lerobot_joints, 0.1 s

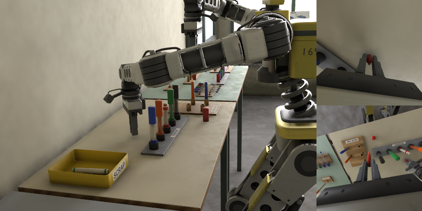R joints 108 56 -84 128 -69 100 -104, 319 -190 262, 0 0 -100, 3 100 0, 12. L joints 77 17 -94 74 -100 80 90, 496 60 26, 0 0 -100, 52 -85 0, 17. Torso joints 381. Base. Camera 73 1201 464, 27 -92 -28, -96 -26 -5
{"right_j1.pos": 108.5, "right_j2.pos": 55.7, "right_j3.pos": -84.4, "right_j4.pos": 127.7, "right_j5.pos": -68.9, "right_j6.pos": 99.7, "right_j7.pos": -104.2, "right_grip.pos": 11, "left_j1.pos": 77.3, "left_j2.pos": 17.1, "left_j3.pos": -93.7, "left_j4.pos": 74.4, "left_j5.pos": -99.6, "left_j6.pos": 79.9, "left_j7.pos": 89.8, "left_grip.pos": 15, "t1.pos": 380.7, "forward.pos": 0.0, "left.pos": 0.0, "turn_left.pos": 0.0}

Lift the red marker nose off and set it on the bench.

{"right_j1.pos": 108.5, "right_j2.pos": 55.7, "right_j3.pos": -84.4, "right_j4.pos": 127.7, "right_j5.pos": -68.9, "right_j6.pos": 99.7, "right_j7.pos": -104.2, "right_grip.pos": 0, "left_j1.pos": 76.2, "left_j2.pos": 16.6, "left_j3.pos": -94.2, "left_j4.pos": 73.2, "left_j5.pos": -100.3, "left_j6.pos": 78.6, "left_j7.pos": 88.4, "left_grip.pos": 0, "t1.pos": 380.7, "forward.pos": 0.0, "left.pos": 0.0, "turn_left.pos": 0.0}
